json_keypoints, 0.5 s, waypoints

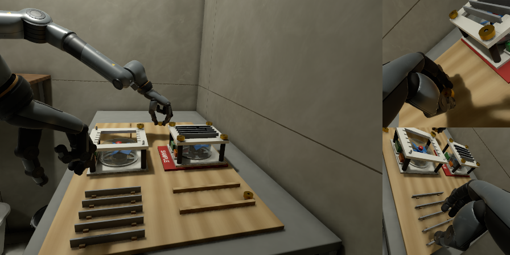R 518 -193 970, 0 0 -100, 76 65 0, 38, tips 16 20 123, 26 74 124, 6 74 125, -13 40 67. L 758 298 905, 0 0 -100, -100 5 0, 15, tips 16 -32 123, 25 -62 124, 6 -65 124, -13 -40 60. Base. Camera 634 -574 1171, 27 91 -31, 96 -26 7
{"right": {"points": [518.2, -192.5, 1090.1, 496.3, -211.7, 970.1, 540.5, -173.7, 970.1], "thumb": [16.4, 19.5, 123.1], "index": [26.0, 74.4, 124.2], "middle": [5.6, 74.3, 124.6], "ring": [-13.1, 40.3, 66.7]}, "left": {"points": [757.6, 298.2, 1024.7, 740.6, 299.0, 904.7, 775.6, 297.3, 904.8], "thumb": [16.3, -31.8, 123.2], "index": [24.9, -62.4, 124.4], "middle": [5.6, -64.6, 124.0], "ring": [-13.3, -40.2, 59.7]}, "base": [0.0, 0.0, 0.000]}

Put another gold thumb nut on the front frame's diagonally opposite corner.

{"right": {"points": [517.7, -192.4, 1089.8, 495.9, -211.6, 969.8, 540.0, -173.7, 969.8], "thumb": [16.3, 19.7, 123.1], "index": [25.6, 74.5, 124.2], "middle": [5.6, 74.2, 124.6], "ring": [-13.3, 40.3, 66.8]}, "left": {"points": [688.2, 218.8, 1079.3, 678.6, 220.5, 959.2, 698.8, 216.3, 959.3], "thumb": [18.4, -49.5, 117.0], "index": [23.9, -53.0, 121.2], "middle": [5.6, -56.3, 120.7], "ring": [-13.3, -41.3, 56.6]}, "base": [0.2, 0.0, 0.000]}
